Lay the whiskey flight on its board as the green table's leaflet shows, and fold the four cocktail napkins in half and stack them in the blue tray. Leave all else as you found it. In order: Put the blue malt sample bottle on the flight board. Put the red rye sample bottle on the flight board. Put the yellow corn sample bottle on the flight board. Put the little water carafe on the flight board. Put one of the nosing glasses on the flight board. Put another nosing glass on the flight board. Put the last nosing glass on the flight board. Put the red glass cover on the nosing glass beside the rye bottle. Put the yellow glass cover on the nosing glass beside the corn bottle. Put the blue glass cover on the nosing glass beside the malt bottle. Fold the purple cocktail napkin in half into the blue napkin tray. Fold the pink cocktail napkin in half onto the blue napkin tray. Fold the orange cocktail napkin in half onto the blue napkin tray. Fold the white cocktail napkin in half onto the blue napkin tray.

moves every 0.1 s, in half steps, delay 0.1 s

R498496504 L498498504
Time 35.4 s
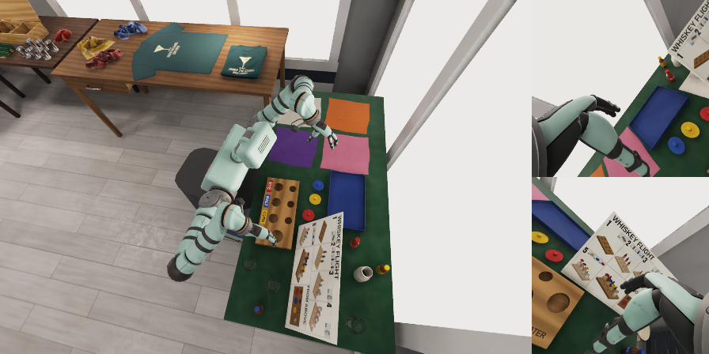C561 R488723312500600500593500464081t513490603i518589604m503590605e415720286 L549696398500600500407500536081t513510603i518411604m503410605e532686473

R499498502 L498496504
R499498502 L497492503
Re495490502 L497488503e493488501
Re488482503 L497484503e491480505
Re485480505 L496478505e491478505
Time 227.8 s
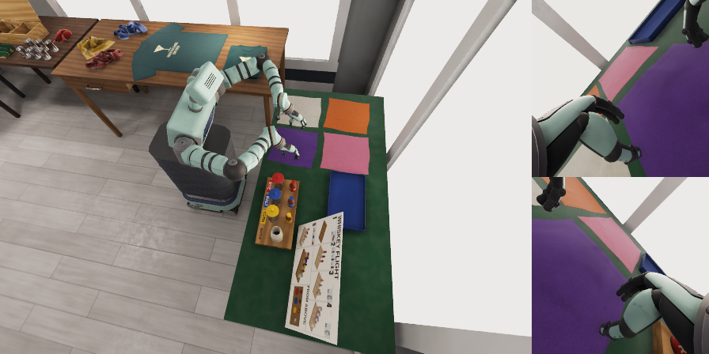C561 R521774436502600500597498476049t513509605i518570605m503570605e459712380 L534771483502600500403502525050t513492604i518430605m504429605e487717560

R498514499 L496524498
R496512498 L496522500
R498506499 L497512501
R497502501 L497506501
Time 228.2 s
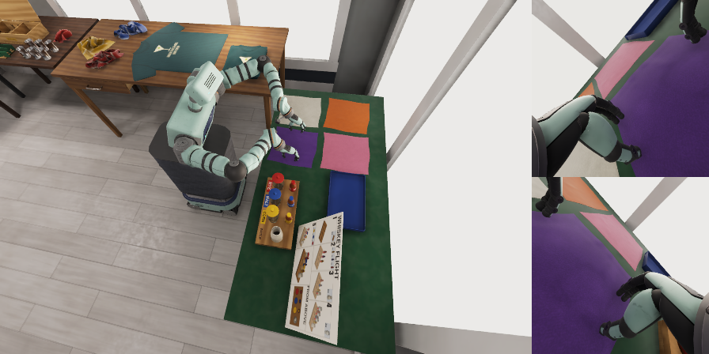C561 R522777436502600499597498476049t513509605i518570605m503570605e459714380 L534777483502600500403502525050t513492604i518430605m504429605e488720560

R497500501 L498502499
hold
hold
hold
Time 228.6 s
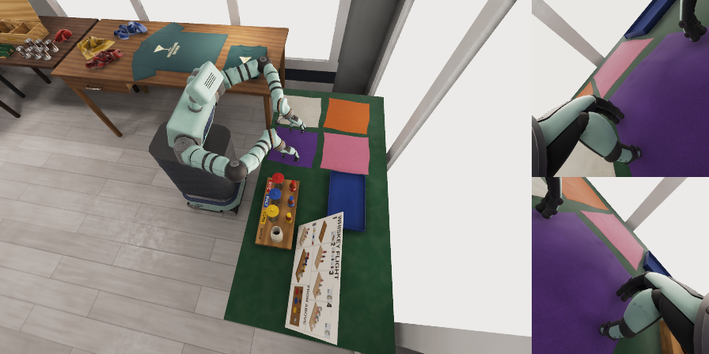C561 R522778436502600500597498476049t513509605i518570605m503570605e459714380 L534778483502600500403502525050t513492604i518430605m504429605e488720560

hold
L497496501
L496494500
hold
L497494501
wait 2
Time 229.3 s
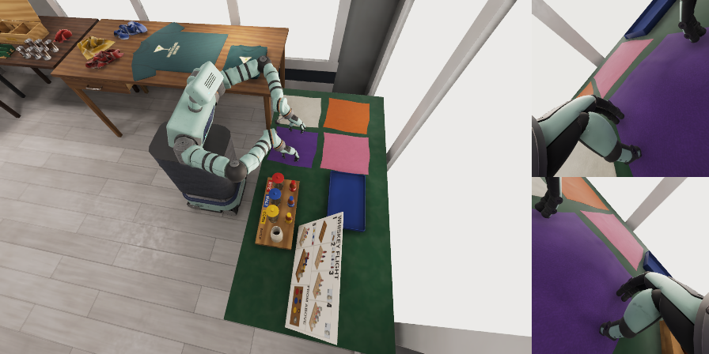C561 R522778436502600500597498476049t513509605i518570605m503570605e459714380 L533777483502600500403502525050t513492604i518430605m504429605e487720560

L498500499
R497500501 L498502499
R497502501500502500500 L498504499
R498502499 L498504499
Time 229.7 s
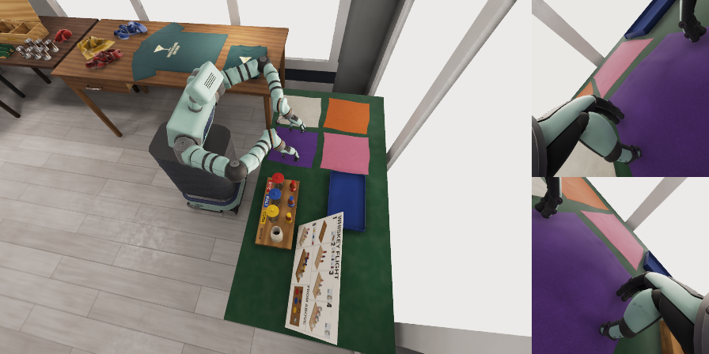C561 R521778436502600500597498475049t513509605i518570605m503570605e460714380 L534778483502600500403502525050t513492604i518430605m504429605e488720560

R498502499 L498504499
L498502499
hold
hold
